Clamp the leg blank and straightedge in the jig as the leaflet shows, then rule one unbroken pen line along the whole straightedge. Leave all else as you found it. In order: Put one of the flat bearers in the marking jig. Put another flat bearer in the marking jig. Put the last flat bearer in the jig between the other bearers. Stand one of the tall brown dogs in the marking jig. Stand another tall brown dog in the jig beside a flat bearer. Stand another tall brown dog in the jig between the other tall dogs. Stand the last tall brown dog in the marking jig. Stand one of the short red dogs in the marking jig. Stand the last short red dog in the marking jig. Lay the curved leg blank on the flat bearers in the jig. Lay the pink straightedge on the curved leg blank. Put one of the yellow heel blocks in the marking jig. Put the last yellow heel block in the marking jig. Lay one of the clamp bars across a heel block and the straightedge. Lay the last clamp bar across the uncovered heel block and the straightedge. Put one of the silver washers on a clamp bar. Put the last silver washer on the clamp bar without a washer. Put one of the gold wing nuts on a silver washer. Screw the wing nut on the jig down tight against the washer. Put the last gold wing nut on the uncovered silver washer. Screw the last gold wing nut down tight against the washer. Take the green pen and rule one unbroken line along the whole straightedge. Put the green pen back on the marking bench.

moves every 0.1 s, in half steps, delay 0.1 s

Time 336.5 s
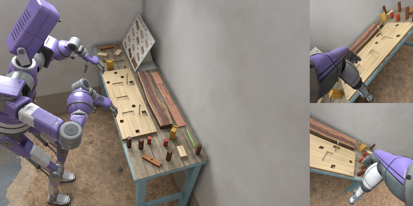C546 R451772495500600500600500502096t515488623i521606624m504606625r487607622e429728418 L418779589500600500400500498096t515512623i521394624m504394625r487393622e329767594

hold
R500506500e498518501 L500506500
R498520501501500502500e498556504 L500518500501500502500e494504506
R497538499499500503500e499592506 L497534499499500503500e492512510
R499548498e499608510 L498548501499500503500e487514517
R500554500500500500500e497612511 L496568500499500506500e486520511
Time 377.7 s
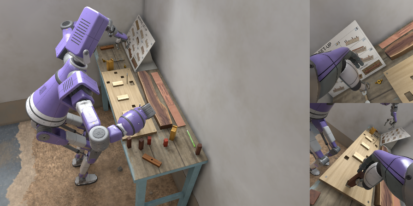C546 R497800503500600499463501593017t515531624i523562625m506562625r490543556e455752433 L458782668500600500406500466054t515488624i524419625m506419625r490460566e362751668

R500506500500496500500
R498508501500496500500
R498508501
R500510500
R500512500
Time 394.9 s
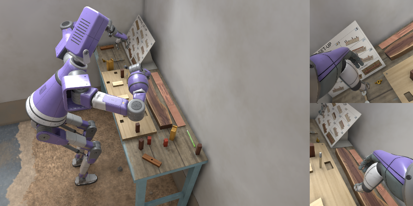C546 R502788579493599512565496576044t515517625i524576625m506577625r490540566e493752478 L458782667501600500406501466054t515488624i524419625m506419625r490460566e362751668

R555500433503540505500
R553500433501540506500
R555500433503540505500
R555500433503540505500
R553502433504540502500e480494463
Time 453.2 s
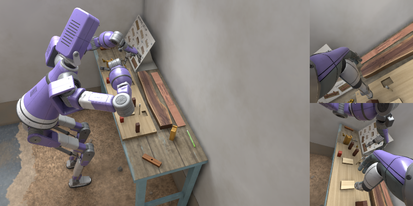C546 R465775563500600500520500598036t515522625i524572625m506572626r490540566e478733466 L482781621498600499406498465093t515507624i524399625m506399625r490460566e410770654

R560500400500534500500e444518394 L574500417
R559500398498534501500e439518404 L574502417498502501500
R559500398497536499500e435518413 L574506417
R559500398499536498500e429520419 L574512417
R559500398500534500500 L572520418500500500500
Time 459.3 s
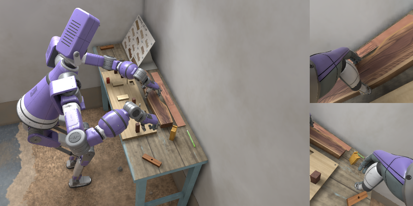C546 R513782477500600500594500534036t515522625i524572625m506572626r490540566e433747423 L518815579495600498406494465073t515499625i524411625m506410626r490457555e439780618

L492394498500504500500
L482384494499506498500e514448515
L470388493500510500500e510434527
L453392492500516500500e499422545
L430408489500522500500e487438552
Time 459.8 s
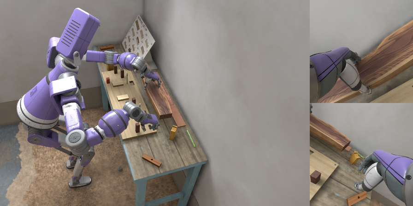C546 R513782477500600500594500534036t515522625i524572625m506572626r490540566e433747423 L514791578495600498405495471073t516499625i523411625m506411626r490457555e442765623

L412440483500530500500e476474550
Re501508502 L404466481500538500500e470502547
L412486483501542502500e468512543
L433494490501540502500t500456494i499525498m499523495e471512537
L451492493498540501500e473508533
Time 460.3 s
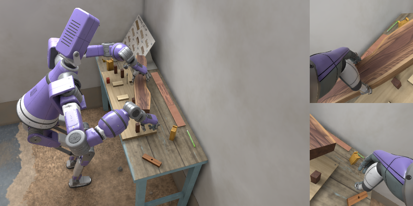C546 R513781477500600500594500534036t515522625i524572625m506572626r490540566e433748423 L493781574495600500400495500073t516499625i524411625m506411626r490457555e435764634

L462492495498542501500e476506529
L473492498500542500500e480506521
L481492500500540500500e483506518
L486492499500540500500e484504517
L487490501500540500500e486500516
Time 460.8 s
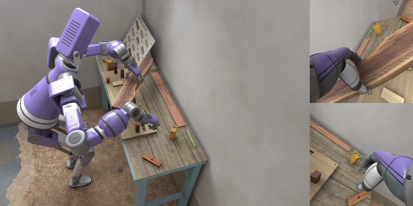C546 R513781477500600500594500534036t515522625i524572625m506572626r490540566e433748423 L485781574495600502407495536073t515499625i524411626m506411626r490457555e430767640

L487490501500542500500e488502512
L488490500498540501500e488502512
L488490500498542501500e490502511
L488492500500542500500e494498509
L488492500500540500500
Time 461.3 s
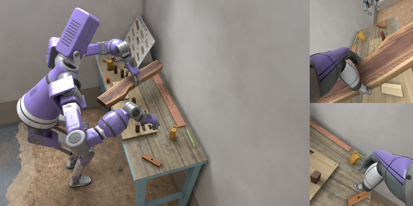C546 R513782477500600500594500534036t515522625i524572625m506572626r490540566e433748423 L482781574496600503427494568073t515499625i524411626m506411626r490457555e427767642

L488490500500540500500
L488490500500540500500
L488490500499542498500
L489490502499540498500
L491490501500540500500
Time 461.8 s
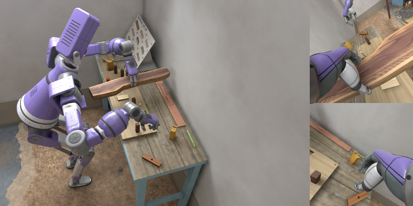C546 R513782477500600500594500534036t515522625i524572625m506572626r490540566e433748423 L479781575498600505456495590073t515499625i524411626m506410626r490457555e428768641

L493492500500540500500
L492492498500542500500
L493490500500542500500
L494490499500540500500
L496490498500540500500
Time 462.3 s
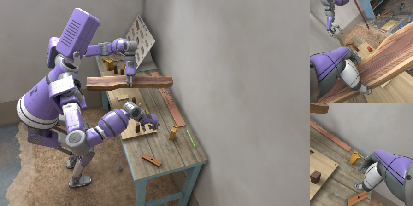C546 R513782477500600500594500534036t515522625i524572625m506572626r490540566e433748423 L477781575499600506492494600073t515499625i524411626m506411626r490457555e431768638

L495492496500540500500
L494490499500542500500
L494490499500542500500e517486485
L496490498500542500500e514470492
L496492498500540500500e512458497
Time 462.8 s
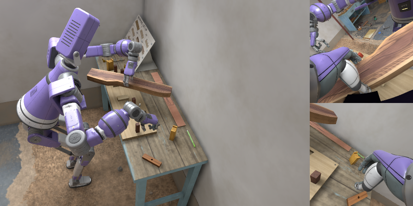C546 R513782477500600500594500534036t515522625i524572625m506572626r490540566e433748423 L476781575501600505528495596073t515499625i524411626m506411626r490457555e436765634

L497490499500540500500e513460494
L496492500500540500500e514464492
L494490499500540500500e514458492
L492490498500542500500e510452494
L492490498500542500500e511452491
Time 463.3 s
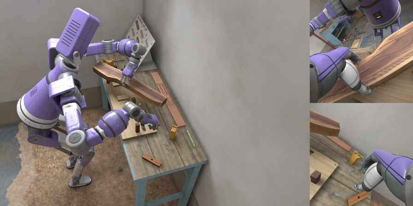C546 R513782477500600500594500534036t515522625i524572625m506572626r490540566e433748423 L476782574503600504560494580073t515499625i524411626m506411626r490457555e439755632

L490490499500542500500e510452489
L487492501501540502500e505456492
L481490500500540500500e505452492
L478496502500538500500e501462497
L477508500500536500500e501478497
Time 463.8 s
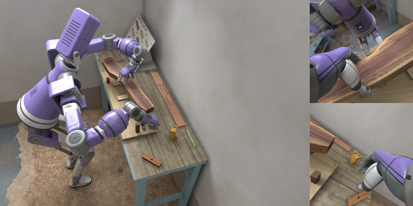C546 R513782477500600500594500534036t515522625i524572625m506572626r490540566e433748423 L472781574505600503585494552073t514499625i524411626m506410626r490457555e441744630

L479524501499528503500e502500496
L486540499501520502500e498516501
L491544501500510500500t504457494e498522504
L496532500500504500500e498516504
L498512501e500508500
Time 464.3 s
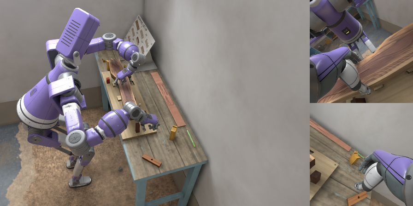C546 R513782477500600500594500534036t515522625i524572625m506572626r490540566e433748423 L469792575505600502594494535073t514499625i524411626m506410626r490457555e441748630

L499500498e498502501
L499492498e500496500
Le500496500
hold
L497492499498500501500
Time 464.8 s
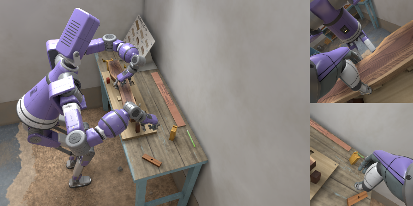C546 R513781477500600500594500534036t515522625i524572625m506572626r490540566e433748423 L469793575505600502594494535073t516499625i524411626m506411626r490457555e441748630

L496494498
L496496498497502502500
L496496498497502502500
L494498499497502502500
L496500498
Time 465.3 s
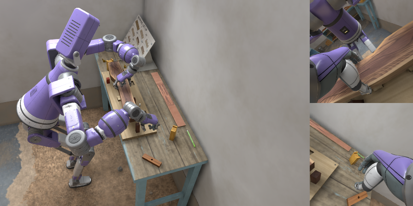C546 R513782477500600500594500534036t515522625i524572625m506572626r490540566e433748423 L468795574504600500594497534073t516499625i524411626m506411626r490457555e440750630

L496502498498500501500
L496502498
L497502499
L500502500
L500502500
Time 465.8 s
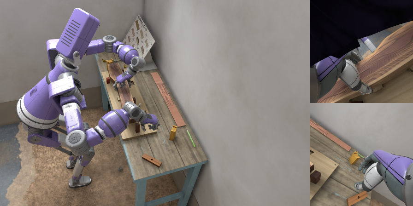C546 R513782477500600500594500534036t515522625i524572625m506572626r490540566e433748423 L468798574503600499594497534073t516499625i524411626m506411626r490457555e440752630

L500502500e500500500
L500502500t501456494e500500500
L503502501e500500500
L503502501e502502496
L502502499e502502496
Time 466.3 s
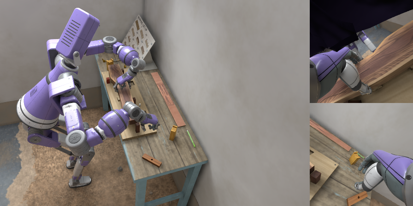C546 R513781477500600500594500534036t515522625i524572625m506572626r490540566e433748423 L468801574503600499594497534073t516499625i524411626m506411626r490457555e440753630

L500502500e500500500
L500504500e502500499
L501502502e500500500
L500502500e502504496
L500502500e502504496
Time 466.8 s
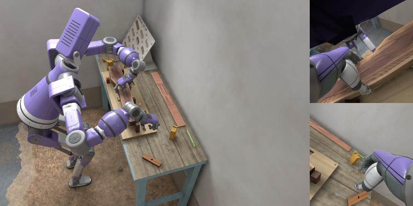C546 R513781477500600500594500534036t515522625i524572625m506572626r490540566e433748423 L469804574503600499594497534073t516499625i524411626m506411626r490457555e440754630

L499502498e500500500
L500502500
L498502501
L498502501
L497504499
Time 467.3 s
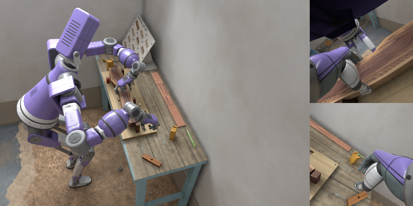C546 R513782477500600500594500534036t515522625i524572625m506572626r490540566e433748423 L469807574503600499594497534073t516499625i524411626m506411626r490457555e440756630

L499504498
L499502498
L499502498
L497502499
L498502501t500456494m500523495
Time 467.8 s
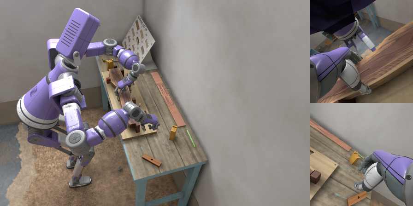C546 R513782477500600500594500534036t515522625i524572625m506572626r490540566e433748423 L468810574503600499594497534073t515499625i524411626m506411626r490457555e440758629

L498502501
L500502500
L499502498
L499502498
L500502500
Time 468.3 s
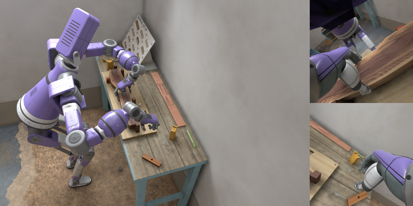C546 R513781477500600500594500534036t515522625i524572625m506572626r490540566e433748423 L468811574504600499594497534073t515499625i524411626m506411626r490457555e440759629

L500492500
hold
hold
hold
hold
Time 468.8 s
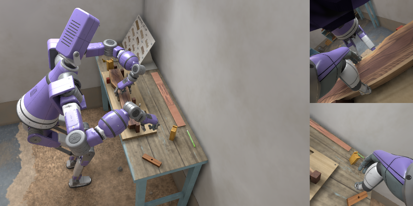C546 R513782477500600500594500534036t515522625i524572625m506572626r490540566e433748423 L468811574503600499594497534073t515499625i524411626m506411626r490457555e440759629

hold
L500492500
hold
hold
hold
hold
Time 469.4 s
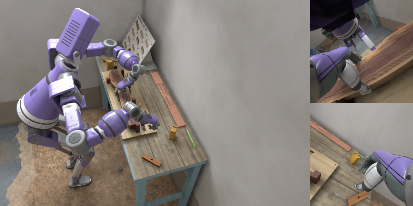C546 R513782477500600500594500534036t515522625i524572625m506572626r490540566e433748423 L468811574503600499594497534073t515499625i524411626m506411626r490457555e440759629

hold
hold
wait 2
Rt500496500i500503500m500503500 L500500500500500500500t501471499i499516499m500515498
Rt500491500i500509500m500509500 Lt500493501i500504500m500504500
Rt500486500i500514500m500514500 Lt500501500i500499500m500499500
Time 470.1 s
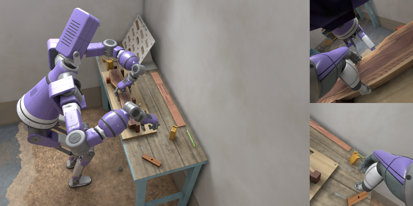C546 R513781477500600500594500534043t515518625i524576625m506576626r490540566e433748423 L468811574504600499594497534075t515500625i524411626m507410626r490457555e440759629

Rt500483500i500516500m500516500 Lt500501500i500499500m500499500
Rt500483500i500517500m500517500 Lt500501500i500498500m500498500
Rt501483499i500515500m500517499 Lt500501500i500498500m500498500
Ri499508500 Lt500506499i500491500m500491499r500501503
Ri500505499 Lt500507499r500501505
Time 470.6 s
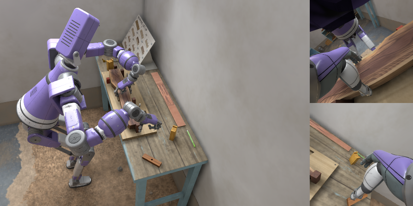C546 R513781477500600500594500534095t515492624i524601626m506602625r490540566e433748423 L469811574503600499594497534084t515504624i524405626m507405626r490458556e440759629

Rm500501500 Lt500504500m500494500r500501506
Ri500502500 Li499499500r500501506
R500502504 L500494500t500498500r500501505
R504506518 L498478501t500499500
R510512539 L498456501r500500502
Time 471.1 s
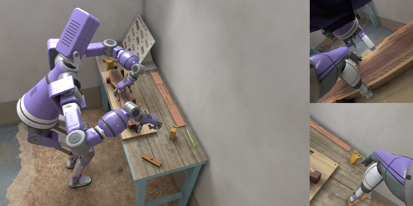C546 R513782478500600500594500534096t515490624i524604625m506603625r490540566e434748423 L468810574503600499594497534093t515507624i524399625m507399626r490460565e440758630

R514520562 L499430506500496500500r500500501
R518526578 L498412513500490500500e495454515
R520532593 L494402525500478500500e484448528
R523534603 L490406534498468501500e471452541
R524536605 L489430540499462503500
